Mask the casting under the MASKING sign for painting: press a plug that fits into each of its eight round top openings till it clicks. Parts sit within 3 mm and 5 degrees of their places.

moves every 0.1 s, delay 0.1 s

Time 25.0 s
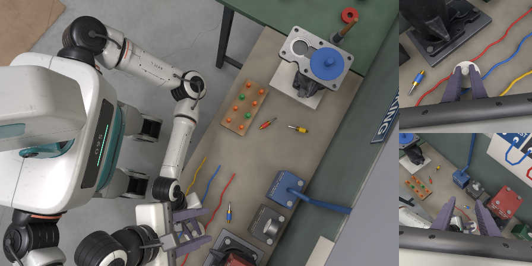C583 R505684222560580506510500401046e451666154 L498777200528577443411500455018e493738311

L501489502500499500500
L506480509500496500500
L513472521500493500500e511488510
L519469533500490500500
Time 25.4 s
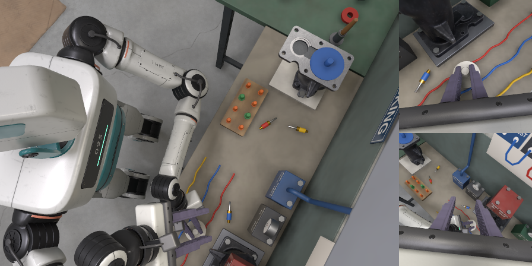C583 R505684222560580506510500401046e451666154 L500771203530577444412500452018e494736311

L523472540501489500500
L525475543501489500500
L525476544501489500500
L526477544500489500500
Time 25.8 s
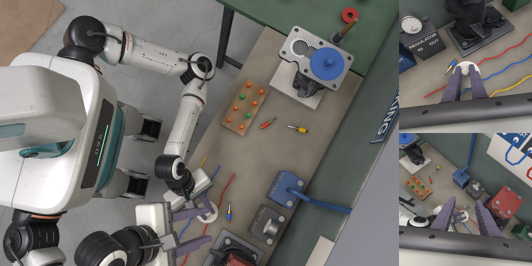C583 R505684222560580506510500401046e451666154 L510758220539577450421500439018e499732322

L526479545500489500500
L526480546501489500500
L526481545501489500500
L527481545501489500500
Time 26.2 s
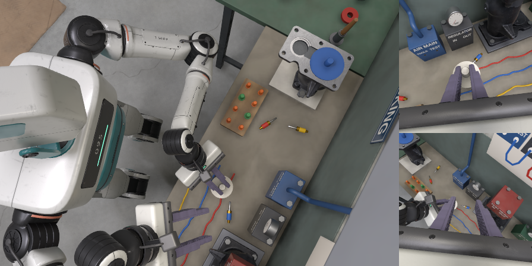C583 R505684222560580506511500401046e451666154 L521749240546577457432500427018e501728335

L527482546500488500500
L526483546500488500500
L526483546501489500500
L527483546501489500500
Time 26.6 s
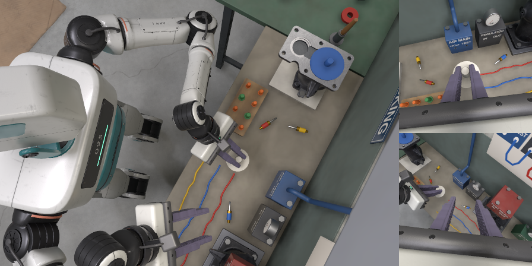C583 R505684222560580506511500401046e451666154 L532741260553577465446500416018e501723349

L527484547500489500500
L527485547500489500500
L527485547500489500500
L527486547501489500500
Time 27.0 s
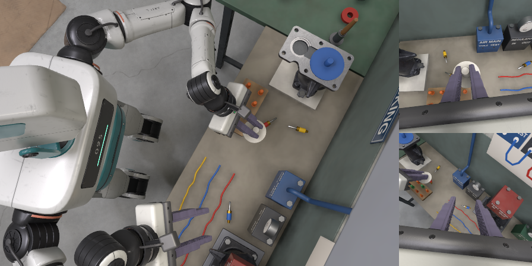C583 R505684222560580506511500401046e451666153 L544734281558578474460499408018e498719362

L526486547501489499500
L527487547500489499500
L527488547500489500500
L527489547500489500500
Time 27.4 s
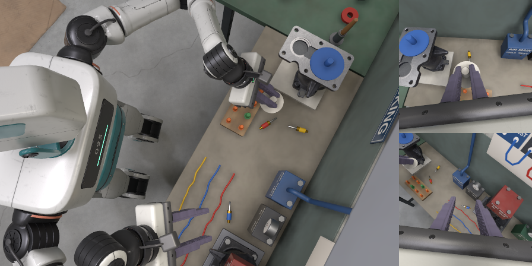C583 R505684222560580506510500401046e451666154 L555728302561578484476500403018e493714373

L527489548500489499500
L527492548501489499500
L527494548501489500500
L526498547500489500500
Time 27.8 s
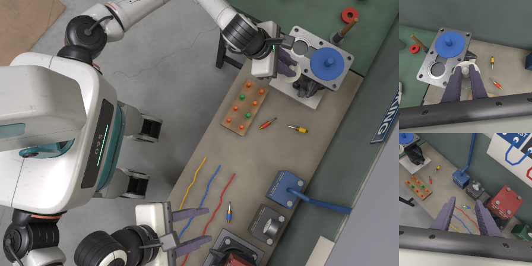C583 R505684222560580506510500401046e451666154 L567724323563577495492500400018e489710380

L525503546500489500500
L520509536500491499500
L512513521501494499500
L505511509501496499500
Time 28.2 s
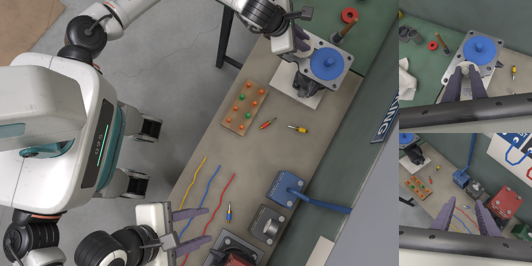C583 R505684222560580506510500401046e451666154 L577726341563578504506500400018e486709383

hold
L500501500500500500500
hold
hold
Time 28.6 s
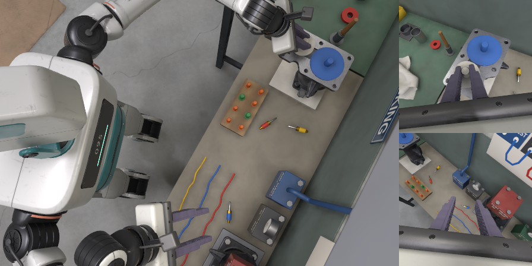C583 R505684222560580506510500401046e451666154 L577728342563577506508500400018e485710384

L499503499
L499506499
L500507500
L500507501
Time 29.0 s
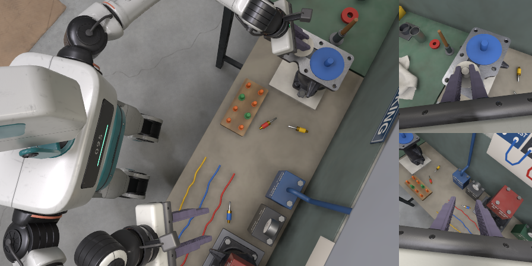C583 R505684222560580506510500401046e451666154 L577730342563577506508500400018e485711384

L500507500500500501500
L500507500
L500510500500500502500
L499514501
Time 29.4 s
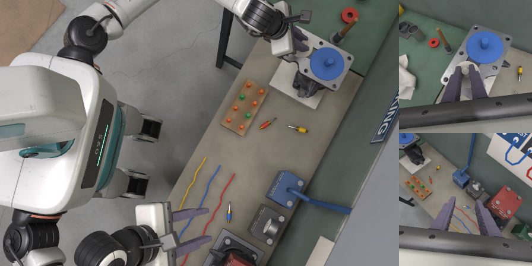C583 R505683222560580506510500401046e451666154 L577732342563577505508500400018e484711384

L499518501501500504500
L499522501
L499522501501500505500
L499521501
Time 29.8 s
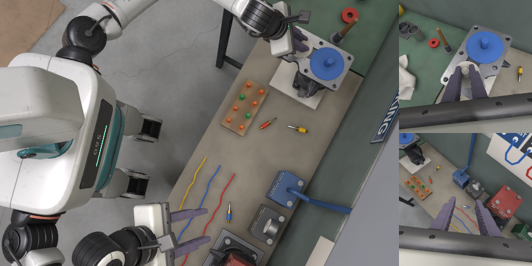C583 R504683222560580506510500401046e451666154 L577733342564577505508500400018e484712384

L499516501500500504500
L499509501500500503500
L500504500500500501500
L500499500
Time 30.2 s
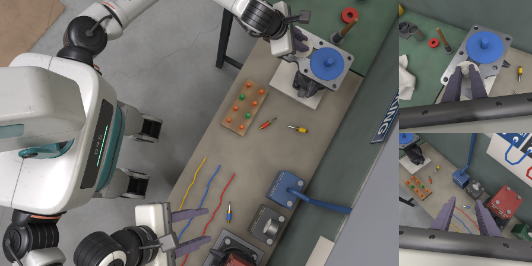C583 R505684222560580506510500401046e451666153 L577733342564577505508500400018e484712384

L500498500500500500500
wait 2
L500500500500500500516
L500501500
hold
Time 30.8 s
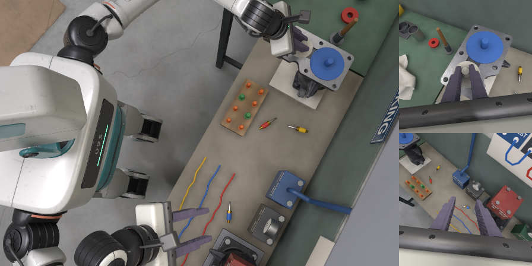C583 R505683222560580506510500401046e451666154 L577733342563577505508500400018e484711384

hold
L500500500
hold
L500499500
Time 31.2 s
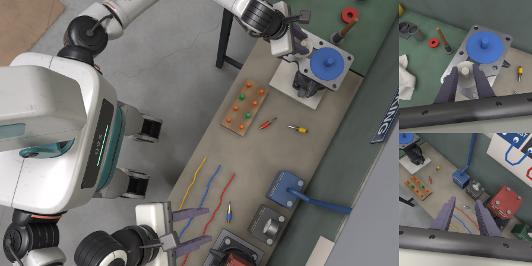C583 R505684222560580506510500401046e451666154 L577733342563577505508500400034e484711384

L500497500
L500492500
L499486500
L498482497
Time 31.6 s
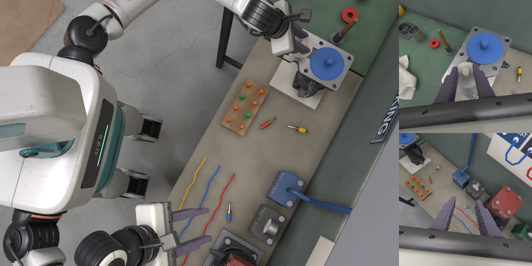C583 R505684222560580506510500401046e451666154 L577730342563577505508500400034e484711384

L495482493500501500500
L486487482500502500500
L477493471500503501500
L472501465500503501500
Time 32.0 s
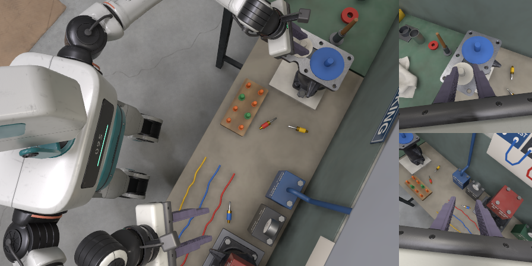C583 R505684222560580506510500401046e451666154 L573724336563577504506500400034e487709383

L470509464500504501500
L470521467500504501500
L473530472500504501500
L480540480500504501500
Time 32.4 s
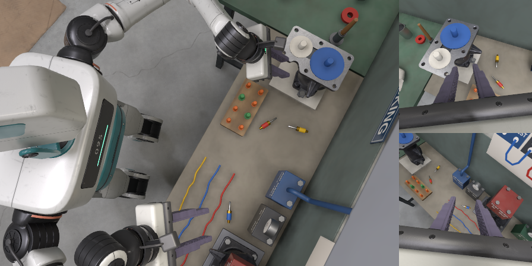C583 R505684222560580506510500401046e451666154 L560729321563578501501500400034e488712380

L487546489500504501500
L492549496500504502500
L495550499500504502500
L498551500500504501500
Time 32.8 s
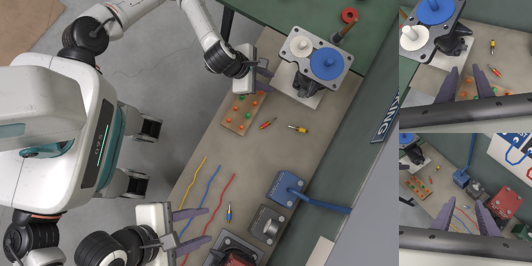C583 R505683222560580506510500401046e451666154 L555749317561579497495500400034e483719383

L499549502500504500500
L499542502
L500533500
L500524499499501501500
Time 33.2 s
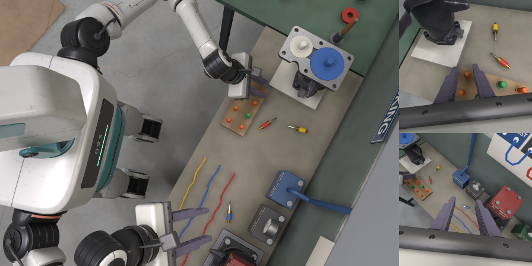C583 R505684222560580506510500401046e451666154 L554769317561579495491501400034e476724386

L500517500
L500509501500500500500e499499501
hold
L500499500
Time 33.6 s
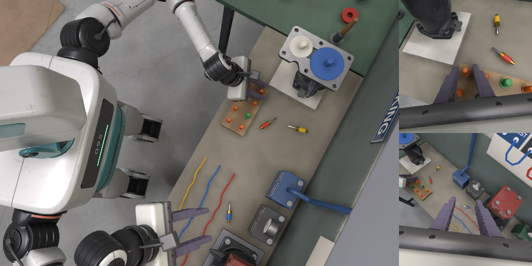C583 R505683222560580506510500401046e451666154 L554776317561579494490500400034e475726386

hold
L500500500500500500466
hold
hold
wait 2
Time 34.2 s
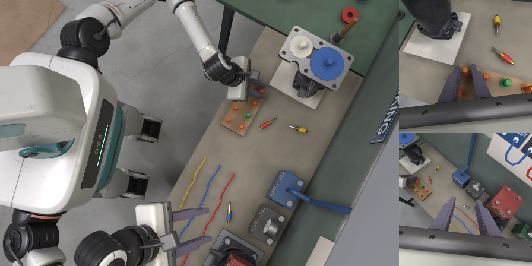C583 R505684222560580506510500401046e451666154 L554776317561579494490500400015e475725386

hold
L500498500
L500492500
L500483500
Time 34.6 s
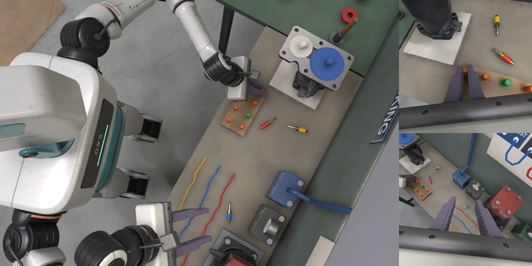C583 R505684222560580506510500401046e451666154 L554775317560579494490500400011e475725386

L500470500500498500500
L501458501500496500500
L502451503500496500500
L502448504500495501500
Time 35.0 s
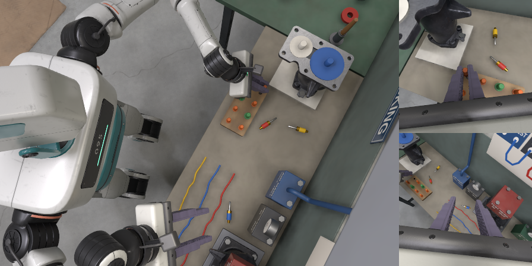C583 R505684222560580506510500401046e451666154 L555760318561579496494500400011e478722385

L503448506500495501500
L505449509501495500500
L508451514501495500500
L511453519500495500500
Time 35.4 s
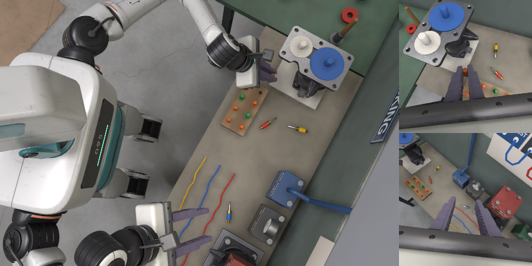C583 R505684222560580506510500401046e451666154 L556737321561579501501500400011e484716382

L515460527500494500500
L519469535500494500500
L522485542500495500500
L524499545500495499500
